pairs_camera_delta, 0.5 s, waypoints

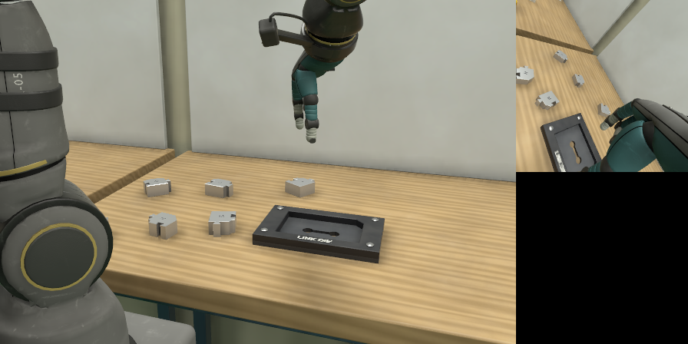R 64 -60 620, 0 95 31, -11 -31 94, 41, tips 13 3 105, 13 76 106, 5 37 62. Base. Camera 341, 0 -95 -31

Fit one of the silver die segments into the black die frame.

position x=-84 y=+64 z=+102 rotation rx=+0.1 ry=-48.0 rz=-15.6 grip=-15 thumb thumb_x=+0 thumb_y=+7 thumb_z=+0 index index_x=+0 index_y=-9 index_z=+0 middle middle_x=+0 middle_y=+0 middle_z=-1 | base forward=+0 left=+0 turn_left=+0.0
